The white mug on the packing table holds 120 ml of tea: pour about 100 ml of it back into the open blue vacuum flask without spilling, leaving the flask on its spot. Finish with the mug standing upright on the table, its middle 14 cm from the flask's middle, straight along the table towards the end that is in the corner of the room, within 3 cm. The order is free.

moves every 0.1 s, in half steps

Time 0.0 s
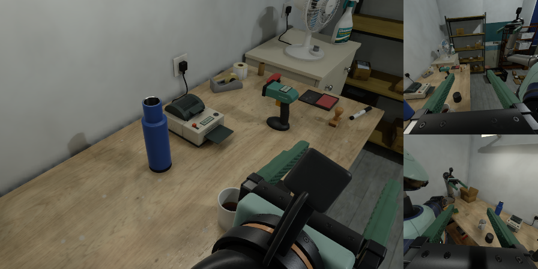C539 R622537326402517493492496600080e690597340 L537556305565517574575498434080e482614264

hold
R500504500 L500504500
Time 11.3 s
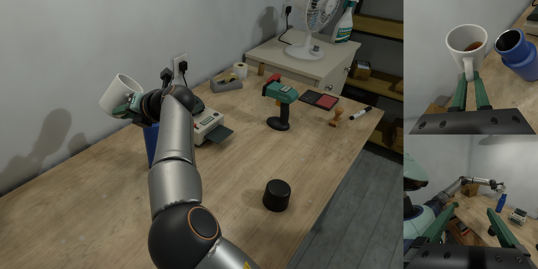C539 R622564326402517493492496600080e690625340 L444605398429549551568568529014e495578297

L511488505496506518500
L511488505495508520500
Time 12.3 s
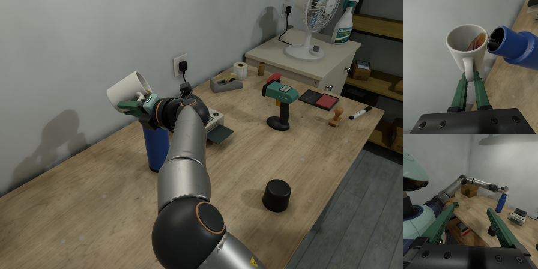C539 R622564326402517493492496600080e690625340 L447602401422530555544588515014e496576297

L497496501499504509500
L497496501499502509500
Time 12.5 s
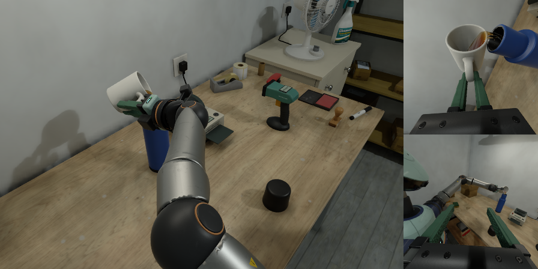C539 R622564326402517493492496600080e690625340 L446602401422528556542590513014e496576297

L497496501500502507500
L497494501500502507500
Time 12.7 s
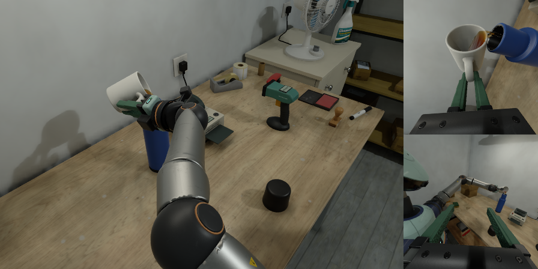C539 R622564326402517493492496600080e690625340 L446602401422527556540591512014e496576297

L498496499500502507500
L500494500500502507500
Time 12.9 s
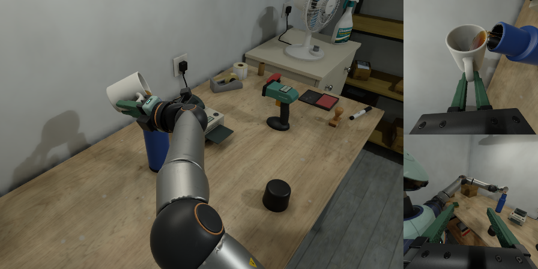C539 R622564326402517493492496600080e690625340 L446602401421525557537592511014e496576296

L500496500500502507500
L497496501500502507500
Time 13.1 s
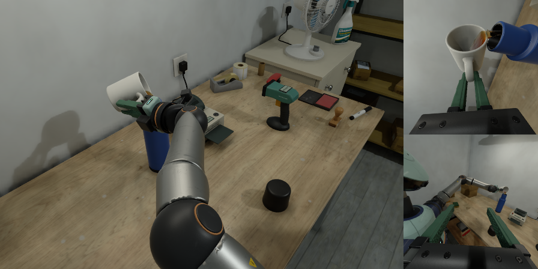C539 R622564326402517493492496600080e690625340 L446601401421523557535593510014e496576296

L497496501501502505500
L500494500501502505500
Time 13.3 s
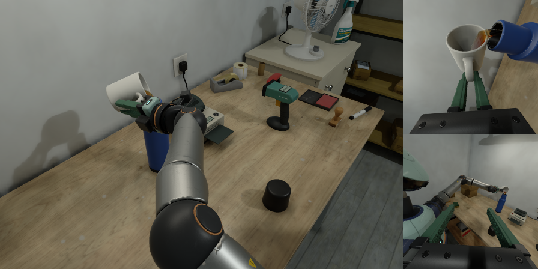C539 R622564326402517493492496600080e690625340 L445601401421522558533594510014e495577296

L502494501500502507500
L500494500500502507500
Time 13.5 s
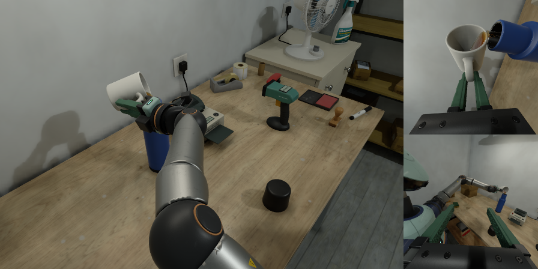C539 R622564326402517493492496600080e690625340 L445601401421520558531595509014e495576296

L499496502500502507500
L500496500501502505500
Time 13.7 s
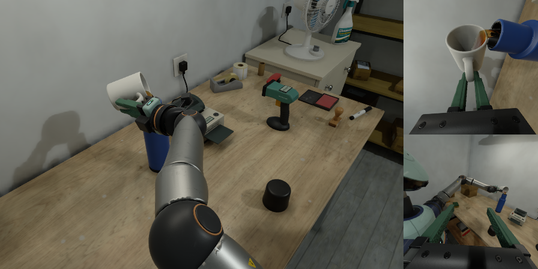C539 R622564326402517493492496600080e690625340 L445601402421518559528595509014e495577296

L500494500500502507500
L500494500500502507500
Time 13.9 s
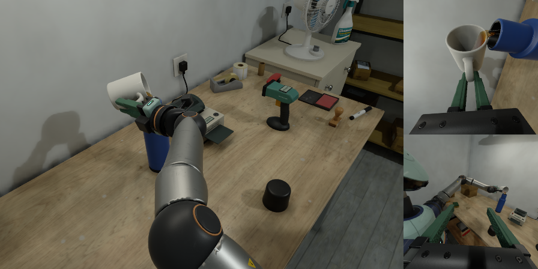C539 R622564326402517493492496600080e690625340 L445600402421516559526596508014e495577296

L499494502500502507500
L499494502500502507500
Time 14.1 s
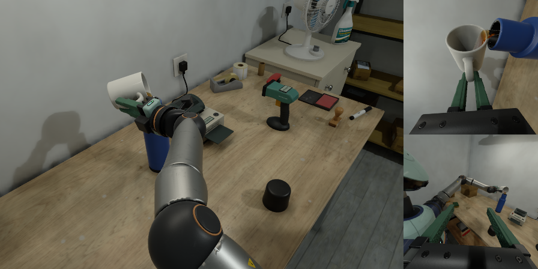C539 R622564326402517493492496600080e690625340 L445600402421515560524597507014e495577296

hold
L502496501501502505500
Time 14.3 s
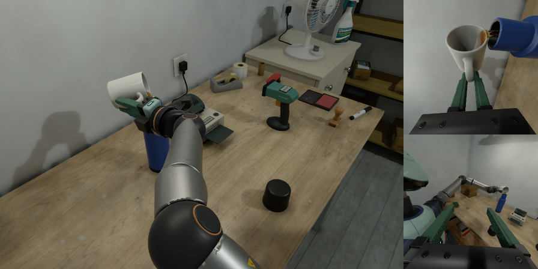C539 R622564326402517493492496600080e690625340 L445600402421514560522597507014e495577296

L502494501500502507500
L500496500500502507500
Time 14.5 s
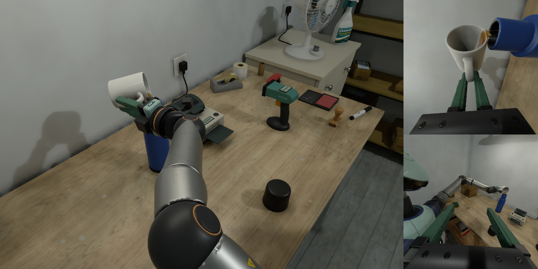C539 R622564326402517493492496600080e690625340 L445599402422512561519598506014e495577296

L500494500500502507500
L500494500500502507500
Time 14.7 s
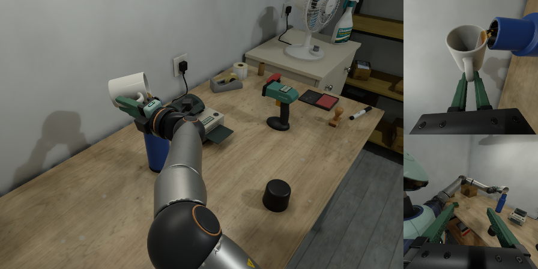C539 R622564326402517493492496600080e690625340 L445599402422510562517598506014e495577296

L502494501500502507500
L502494501501502505500
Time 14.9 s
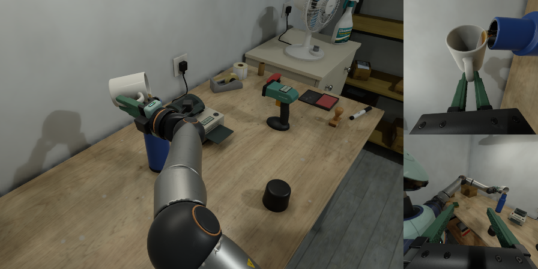C539 R622564326402517493492496600080e690625340 L445599403422508562514599505014e495577296

L500494500501502505500
L500496500500502507500
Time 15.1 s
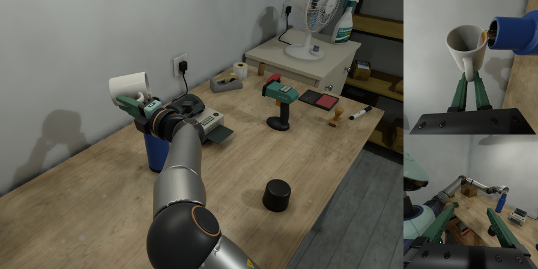C539 R622564326402517493492496600080e690625340 L445598403422507563512599505014e495577296

L502496501500502507500
L502496501
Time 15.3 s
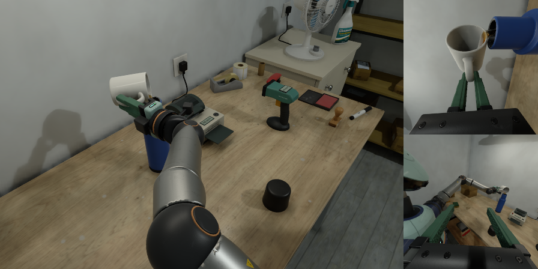C539 R622564326402517493492496600080e690625340 L445598403423505563510599505014e495577296

L500496500501500503500
L500496500501500503500
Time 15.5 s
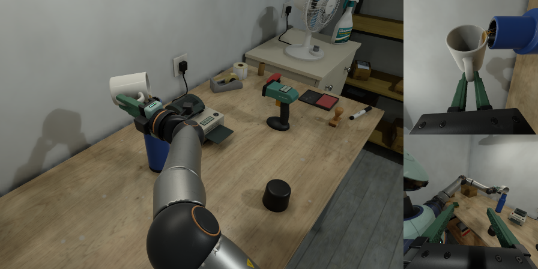C539 R622564326402517493492496600080e690625340 L445598403423505563509599504014e495577296

hold
hold
